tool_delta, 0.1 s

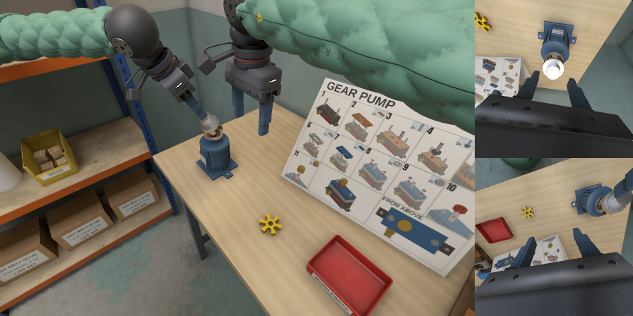R 22 271 406, 0 100 0, -59 0 81, 73. L -111 295 503, 38 89 24, -52 -1 85, 56. Camera 520, -2 68 73, 100 2 0

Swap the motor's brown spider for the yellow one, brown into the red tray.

R500500500500500500500 L500501502500500500500
